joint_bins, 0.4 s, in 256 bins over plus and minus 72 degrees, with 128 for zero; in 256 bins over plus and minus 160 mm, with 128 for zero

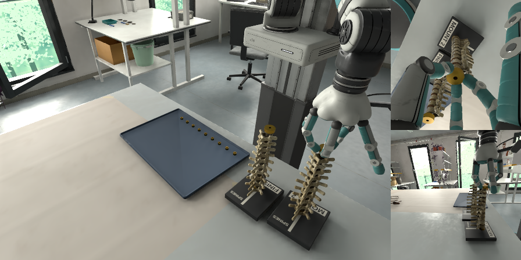R joints -50 49 68 0 63 60, 487 520 255, 0 0 -100, 99 -16 0, 22, tips 0 -18 146, 100 -32 140, 11 15 146, -11 17 146, -90 -29 145. Torso joints 887. Base. Camera 974 721 626, -45 -68 -59, -83 56 -2

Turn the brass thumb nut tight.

128 128 128 128 128 207 12 128 128 128 128 128 128 128 128 128 128 128 128 128 128 128 128 128 128 128
